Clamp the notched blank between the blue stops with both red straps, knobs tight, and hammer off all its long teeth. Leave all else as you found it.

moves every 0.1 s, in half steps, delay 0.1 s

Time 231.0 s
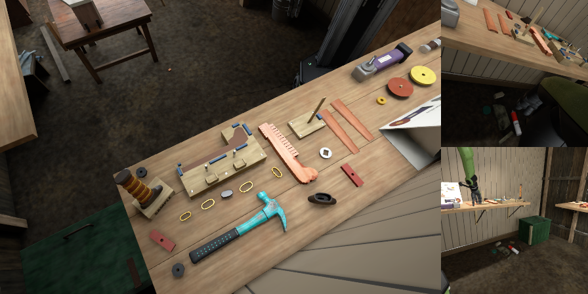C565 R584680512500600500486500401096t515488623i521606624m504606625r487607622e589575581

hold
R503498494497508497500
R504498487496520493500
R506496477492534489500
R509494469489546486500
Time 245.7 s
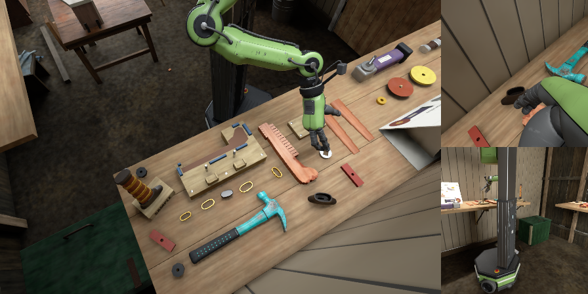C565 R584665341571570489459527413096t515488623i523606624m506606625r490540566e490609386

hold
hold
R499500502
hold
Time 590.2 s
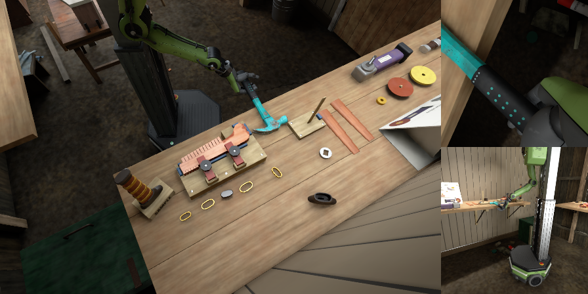C565 R535706422594522528490592463028t515525625i521569626m504568625r487569622e433632421

Rt500502499i500498499m500498499r500496500
Rt500507498i500494499m500496499r500495500
Rt500497502i500500501m500498501r500495500
Rt500499502i500499501m500497501r500494499
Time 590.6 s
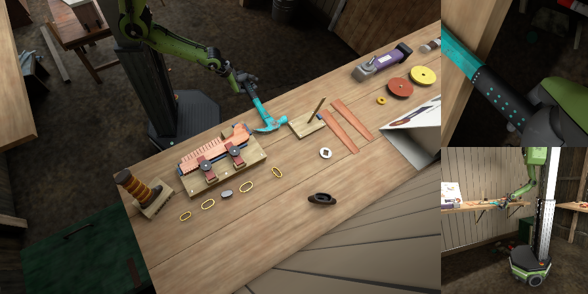C565 R536706422594522528490592463015t515534622i521563624m504564624r487562622e433632421

Rt500499502i500498501m500497501r500494499
Rt500503500i500496500m500496500r500494500
Rt500505500i500495500m500495500r500495500
Rt500505500i500501500m500495500r500495500
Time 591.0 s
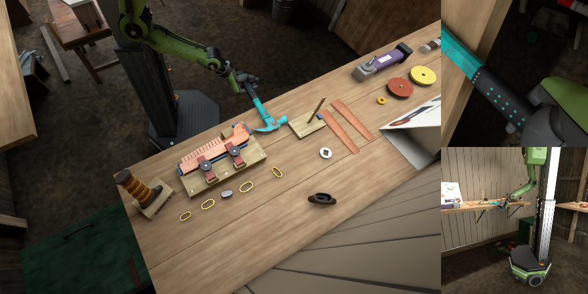C565 R536706422594522528490592463012t515533624i521561625m504560625r487555622e433632421

Rt500504500m500495500r500497500
Rt500505500m500495500
Rt500505500m500495500
Rt500505500m500496500
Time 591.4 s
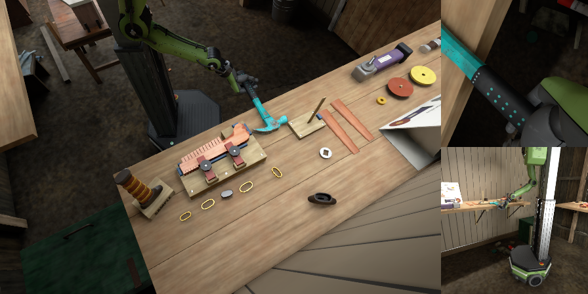C565 R536706423594522528490592463005t515538624i521563625m504555625r487551622e433632421

Rt500508497i499494499m500499499r500502500
Rt502516492i499489496m500497497
Rt503523487i499485494m500494496
Rt502519490
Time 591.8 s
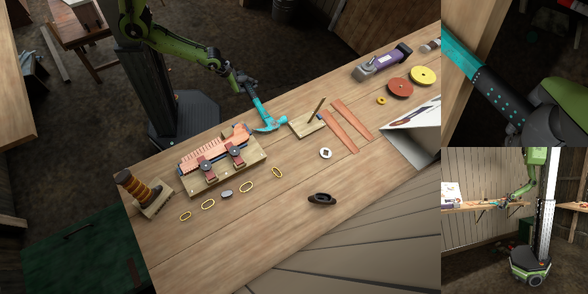C565 R536706422594522528490592463000t516548622i520558624m504551624r487553622e433632421

Rt502516492i500488496
Rr500499500
Rt504526484i499480491m501493496
Rt504529482i498479490
R498500504t504529481i499478489m501493496
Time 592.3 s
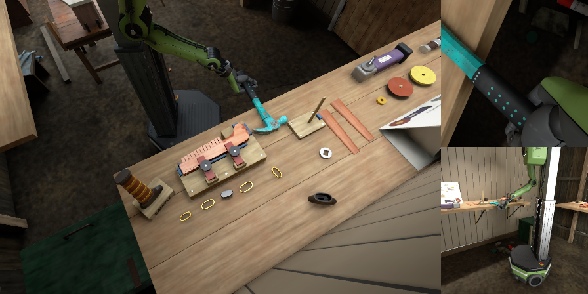C565 R536706422594522528490592463000t516550620i521558624m504547622r487552622e433632421

R497500509i497478489
R496498512500498500500t504527482
R493500514t504526483i498477489
R492498517500498500500
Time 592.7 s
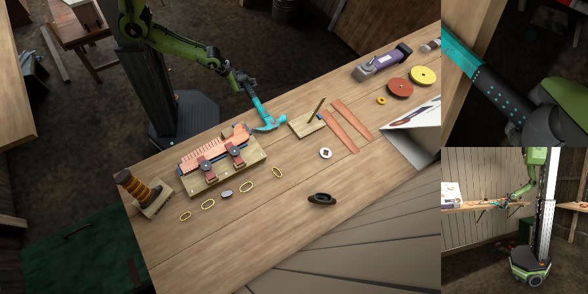C565 R535706424594521528490593464000t516552619i523558624m504543620r487552622e432632422

R492498517t504525484
R493498514500498500500
R493500512
R496500508
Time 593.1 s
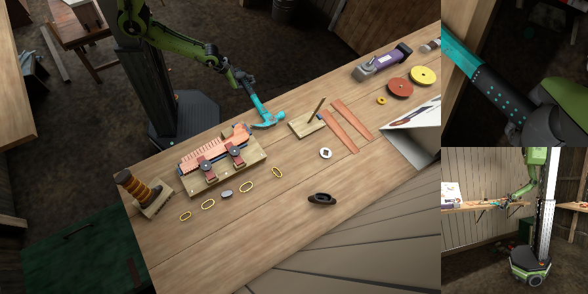C565 R533706428593521529490593465000t516552619i522558624m504543620r487552622e431632426

Ri497476488
hold
hold
hold
